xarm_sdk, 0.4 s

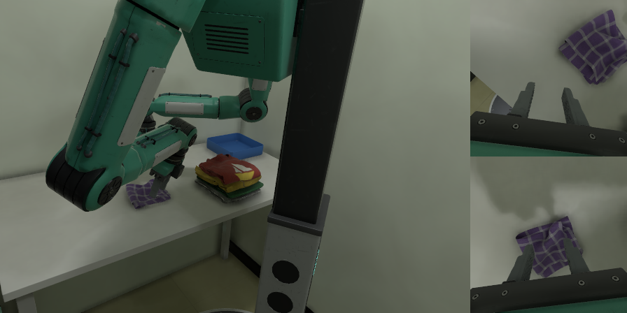R 460 -204 98, -6 7 -100, -80 -60 1, 47. L 309 -42 104, 34 1 -94, 5 -100 1, 43. Base. Camera -182 719 603, 29 -88 -38, -93 -35 9
right.set_servo_cartesian([460.1, -204.2, 98.2, 179.6, 5.1, -52.9])
right.set_gripper_position(362)
left.set_servo_cartesian([308.8, -42.5, 104.5, 179.6, -19.8, 3.0])
left.set_gripper_position(335)
base.move(0.0, 0.0, 0.0)

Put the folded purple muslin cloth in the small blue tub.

right.set_servo_cartesian([475.6, -181.3, 90.1, 179.4, 1.8, -67.3])
right.set_gripper_position(385)
left.set_servo_cartesian([321.2, 3.7, 103.2, 179.7, -20.1, 18.3])
left.set_gripper_position(359)
